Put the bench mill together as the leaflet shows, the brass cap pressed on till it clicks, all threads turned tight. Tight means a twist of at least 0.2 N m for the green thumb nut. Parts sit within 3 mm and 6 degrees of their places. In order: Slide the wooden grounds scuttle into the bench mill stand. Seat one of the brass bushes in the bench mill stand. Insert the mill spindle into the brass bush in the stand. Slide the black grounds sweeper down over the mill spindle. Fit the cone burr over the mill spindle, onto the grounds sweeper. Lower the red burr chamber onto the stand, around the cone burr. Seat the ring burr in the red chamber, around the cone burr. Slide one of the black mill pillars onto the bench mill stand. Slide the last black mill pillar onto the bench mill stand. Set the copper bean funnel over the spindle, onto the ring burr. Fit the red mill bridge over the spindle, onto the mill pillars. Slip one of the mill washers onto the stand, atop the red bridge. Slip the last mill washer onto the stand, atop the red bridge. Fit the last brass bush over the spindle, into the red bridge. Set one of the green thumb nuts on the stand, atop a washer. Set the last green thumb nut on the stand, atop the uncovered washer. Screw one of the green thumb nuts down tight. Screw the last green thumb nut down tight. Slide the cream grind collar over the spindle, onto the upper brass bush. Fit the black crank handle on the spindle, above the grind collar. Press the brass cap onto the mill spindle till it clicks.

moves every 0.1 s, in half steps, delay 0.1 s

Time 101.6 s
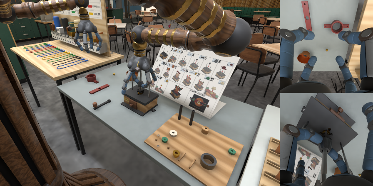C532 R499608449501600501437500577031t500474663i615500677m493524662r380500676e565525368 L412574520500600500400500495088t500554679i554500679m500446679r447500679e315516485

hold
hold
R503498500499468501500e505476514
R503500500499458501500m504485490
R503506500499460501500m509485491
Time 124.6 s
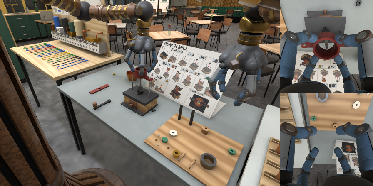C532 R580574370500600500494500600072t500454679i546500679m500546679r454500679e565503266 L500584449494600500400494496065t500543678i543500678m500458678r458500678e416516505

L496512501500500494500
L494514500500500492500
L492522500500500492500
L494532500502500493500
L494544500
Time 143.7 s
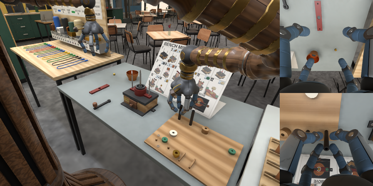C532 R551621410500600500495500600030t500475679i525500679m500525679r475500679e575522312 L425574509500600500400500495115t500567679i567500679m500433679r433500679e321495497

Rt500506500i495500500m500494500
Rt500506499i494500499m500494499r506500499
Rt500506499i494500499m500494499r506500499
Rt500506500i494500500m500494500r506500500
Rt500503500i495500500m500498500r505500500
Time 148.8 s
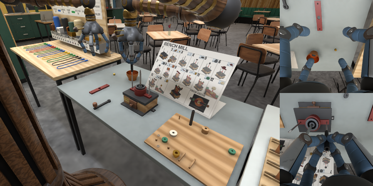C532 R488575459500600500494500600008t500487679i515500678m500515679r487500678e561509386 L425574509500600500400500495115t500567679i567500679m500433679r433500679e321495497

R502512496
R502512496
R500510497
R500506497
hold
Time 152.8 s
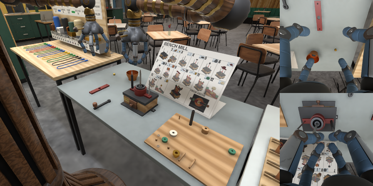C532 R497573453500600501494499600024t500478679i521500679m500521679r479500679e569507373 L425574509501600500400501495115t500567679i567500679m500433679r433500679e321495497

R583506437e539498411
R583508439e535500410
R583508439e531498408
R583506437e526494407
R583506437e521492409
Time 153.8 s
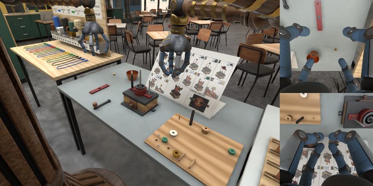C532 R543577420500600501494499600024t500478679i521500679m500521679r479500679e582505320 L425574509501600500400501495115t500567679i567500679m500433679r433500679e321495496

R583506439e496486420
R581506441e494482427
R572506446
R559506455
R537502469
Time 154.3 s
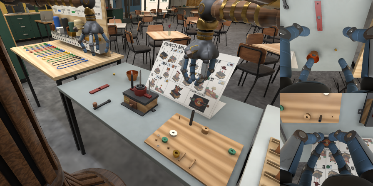C532 R564579404499600501495499600024t500478679i521500679m500521679r479500679e580502299 L425574509500600500400500495115t500567679i567500679m500433679r433500679e321495496

R515500487
Ri501500500
hold
hold
hold
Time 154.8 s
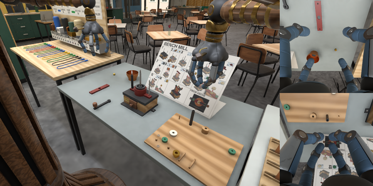C532 R568579402500600501495499600024t500478679i522500679m500521679r479500679e579502298 L425574509500600500400500495115t500567679i567500679m500433679r433500679e321495497

R499520496
R499542496
R499556499e495526507
R499560499
R499560499
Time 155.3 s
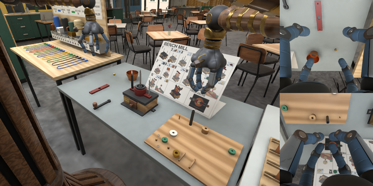C532 R568589402500600500495500600024t500478679i522500679m500521679r479500679e578507298 L425574509500600500400500495115t500567679i567500679m500433679r433500679e321495497

R499560499
R497556497
R497546497
R499526499
hold
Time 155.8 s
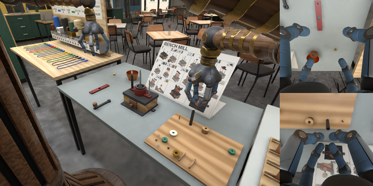C532 R567604402500600500495500600024t500478679i522500679m500521679r479500679e576515299 L425574509500600500400500495115t500567679i567500679m500433679r433500679e321495497

hold
hold
R488510489t500497500i503500500m500503500r497500500e500500500
R477522483
R480534486m500503500
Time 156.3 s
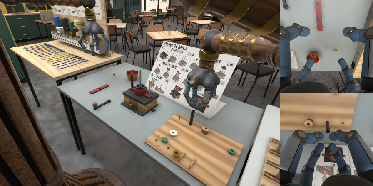C532 R565607400500600501495499600027t500476679i524500679m500523679r477500679e575515298 L425574509500600500400500495115t500567679i567500679m500433679r433500679e321495497

R486542491
R493548495
R499548499
R500542500
R499530499
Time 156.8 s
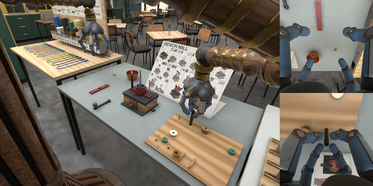C532 R563619399500600500495500600030t500475679i525500679m500525679r476500679e572522298 L425574509500600500400500495115t500567679i567500679m500433679r433500679e321495497

R497516497
hold
hold
hold
Rt500503500i498500500m500497500r502500500
Rt500505500i495500500m500495500r505500500
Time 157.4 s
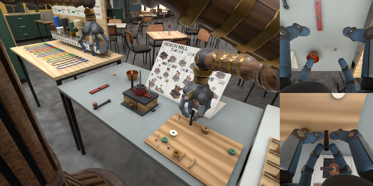C532 R563621399500600501495499600029t500476679i525500679m500524679r476500679e572524298 L425574509500600500400500495115t500567679i567500679m500433679r433500679e321495497

Rt500505500m500495500
Rt500505500i495500500m500494500r505500500
Rt500505500i495500500m500494500r505500500
Rt500505500i495500500m500494500r505500500
Rt500505500i495500500m500494500r505500500
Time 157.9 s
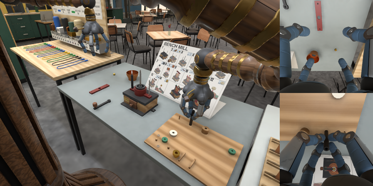C532 R563621399500600501495499600013t500484679i518500679m500516680r483500679e572523298 L425574509500600500400500495115t500567679i567500679m500433679r433500679e321495497

Ri495500500m500494499r506500500
Rt500500499i494500500m500499499r503500500
Rt500505497i494500496m500492495r506500496
Rt500509495i489500493m500487493r511500493
Rt500512494i485500490m500483490r516500490
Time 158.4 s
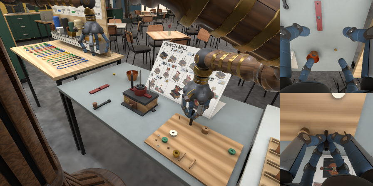C532 R563621399500600501495499600009t500485679i515500679m500515679r486500679e572523298 L425574509500600500400500495115t500567679i567500679m500433679r433500679e321495497

Rr515500491
hold
hold
R500474497m500484491
R499448499e513472502
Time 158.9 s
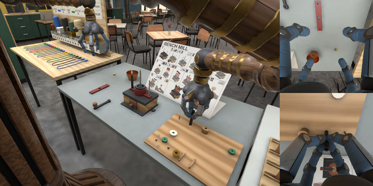C532 R563619399500600501495499600008t500486679i514500679m500514679r486500679e572523298 L425574509500600500400500495115t500567679i567500679m500433679r433500679e321495497

R491428505e518462508
R478418514
R459422532
R439434546
R430442554
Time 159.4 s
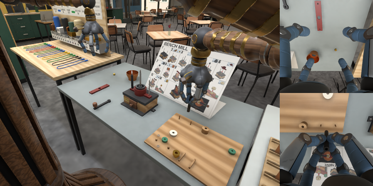C532 R555600406500600501495499600008t500486679i514500679m500514679r486500679e577515304 L425574509500600500400500495115t500567679i567500679m500433679r433500679e321495497

R430444554
R430444554e514486584
R432442553
R431442551
R431442551
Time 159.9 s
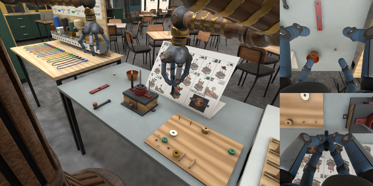C532 R536584421500600501495499600008t500486679i514500679m500514679r486500679e580513326 L425574509500600500400500495115t500567679i567500679m500433679r433500679e321495497

R433442552500498500500
R433442552e495480596
R433444552e492476593
R435450547e487478590
R450476534i485499491
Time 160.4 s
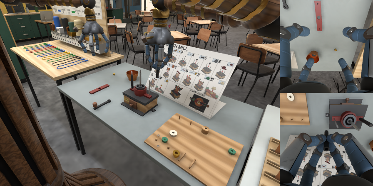C532 R518569436501600500495500600008t500486679i514500679m500514679r486500679e578507351 L425574509500600500400500495115t500567679i567500679m500433679r433500679e321495497

R471502521
R487508509
hold
hold
hold
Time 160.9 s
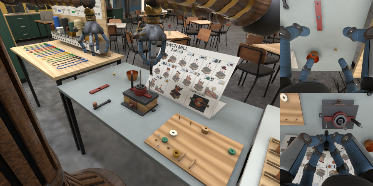C532 R514569439500600500495500600008t500486679i514500679m500514679r486500679e576508356 L425574509500600500400500495115t500567679i567500679m500433679r433500679e321495497

R495504491
R491510487
R492514485
R495514488
R499512493
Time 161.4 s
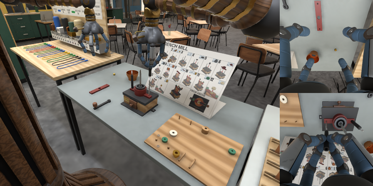C532 R512572437500600500494500600008t500486679i514500679m500514679r486500679e576510355 L425574509500600500400500495115t500567679i567500679m500433679r433500679e321495497

R499510496
R500506497
hold
hold
hold
R502504496i485499491m500485492
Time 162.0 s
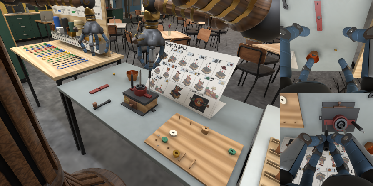C532 R512574437500600500494500600008t500486679i514500679m500514679r486500679e576511355 L425574509500600500400500495115t500567679i567500679m500433679r433500679e321495497

R503508497
R503512497
R502512496
R500512497
R500512497
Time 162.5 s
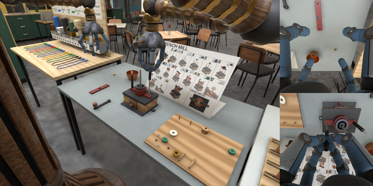C532 R512577437500600500495500600009t500486679i514500679m500514679r486500679e575513354 L425574509500600500400500495115t500567679i567500679m500433679r433500679e321495497

hold
hold
hold
R499514499
R496532498
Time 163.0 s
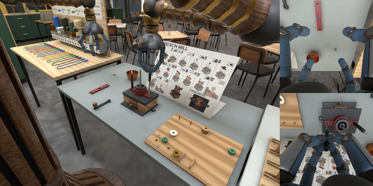C532 R512579437500600500494500600009t500486679i514500679m500514679r486500679e575514354 L425574509500600500400500495115t500567679i567500679m500433679r433500679e321495497

R497546497e494516500
R500554497
R500558497
R500556497
R500552497
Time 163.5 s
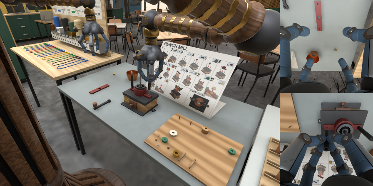C532 R512594438500600500494500600008t500486679i514500679m500514679r486500679e573521353 L425574509500600500400500495115t500567679i567500679m500433679r433500679e321495497

R499546496
R500532497
R500518497
R500506497
hold
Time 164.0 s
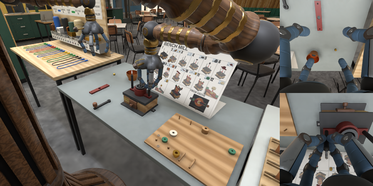C532 R512602437500600500494500600008t500486679i514500679m500514679r486500679e571525352 L425574509500600500400500495115t500567679i567500679m500433679r433500679e321495497

hold
Rt500505497i492499496m500492496r507500496
Rt500499500i499500500m500499500r501500500
Ri501500500m500501500r499500500
Rt500499500i502500500m500502500r499500500
Rt500498499i502500499m500502499r498500499
Rt500497499i503500499m500503499r497500499
R500500497t500494500i506500500m500507500r494500500
Ri505500500m500505500
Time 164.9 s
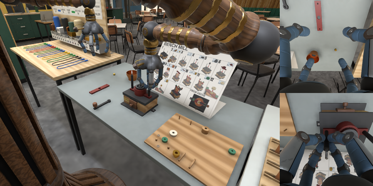C532 R512602437500600500494500600018t500481678i519500678m500518679r482500678e571525351 L425574509500600500400500495115t500567679i567500679m500433679r433500679e321495497

Rt500497500
Ri501500500
R500486497e504488507 L510506502
R500462497e508478509 L526518509
R500436497e511470509 L546532518
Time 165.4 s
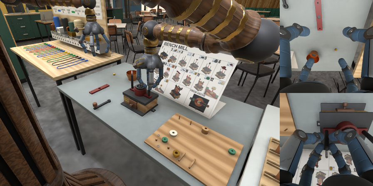C532 R512599437500600501494499600024t500478678i522500678m500522679r478500679e572523352 L428576510500600500400500495115t500567679i567500679m500433679r433500679e324497498

R500414497e512464511 L562544525
R505402493e515456508 L572550529
R514400485e519454497 L575552530
R530418465e523456472 L575550530
R553450442 L575552530
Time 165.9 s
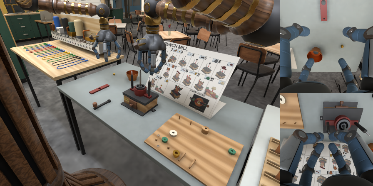C532 R515575434501600501494499600024t500478678i522500678m500522679r478500679e577511350 L447590519500600499400500495115t500567679i567500679m500433679r433500679e344505506

R569478427 L576552531e585528520
R575494422 L578552530
R574500420 L576552531
R572502422e504486394 L575552532
R572504425e500482395 L572552532
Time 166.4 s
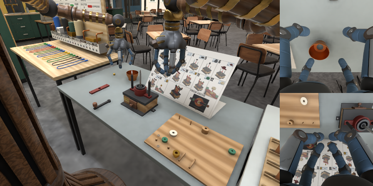C532 R535572414500600501494499600024t500478678i522500678m500522679r478500679e581508320 L468605528500600499400500495115t500567679i567500679m500433679r433500679e367513510

R572504425e494484398 L572552532
R574502423 L565546528
R572502422 L553534523
R571502423 L535522515
R569502424
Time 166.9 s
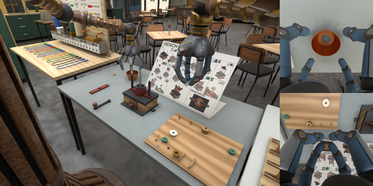C532 R555573393500600501494499600024t500478678i522500678m500522679r478500679e576504290 L484617535500600499400500495115t500567679i567500679m500433679r433500679e386519509

R563502433e478478431
R550500447e483482448
R532498466
R512500486
L499500501
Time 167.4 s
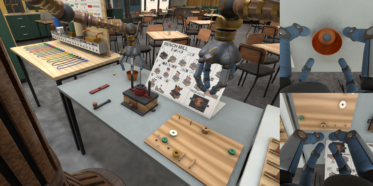C532 R567574381500600501494499600024t500478678i522500678m500522679r478500679e571501276 L484617535500600500400500495115t500567679i567500679m500433679r433500679e386519509

R497498500
hold
hold
hold
R496498501
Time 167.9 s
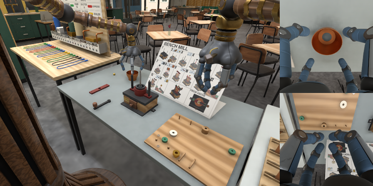C532 R567574381500600501494499600024t500478678i522500678m500522679r478500679e572501276 L484617535500600500400500495115t500567679i567500679m500433679r433500679e386519509

L499498499
R496498501
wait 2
Rt500500501i501500501m500501500r499500500
Rt500487505i517500506m500513504r483500506 L497498500
Rt500460509i554500509m500541508r440500508
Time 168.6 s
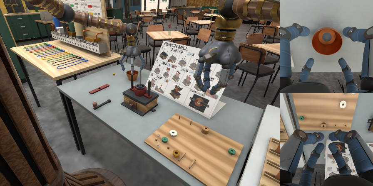C532 R567574381500600500494500600025t500478679i523500679m500522679r478500679e572501277 L484617535500600500400500495115t500567679i567500679m500433679r433500679e386519509

Rt500436505i599500493m500567505r410500498
Rt500433497i602500476m500568498r404500480
Rt500453493i565500477m500553492
Rt500472492i528500484r468500482
Rt500487496i515500488r485500490
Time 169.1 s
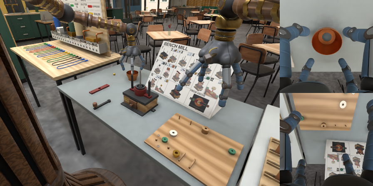C532 R567574381500600500494500600185t500397682i634500667m500602682r369500669e572501277 L484617535500600500400500495115t500567679i567500679m500433679r433500679e386519509

Rm500504498r487500490
Rt500505500m500499499
Rt500517500m500493499 L497512500e513500499
Rt500514500m500489500 L497526500
Rt500510500m500489500 L497534500
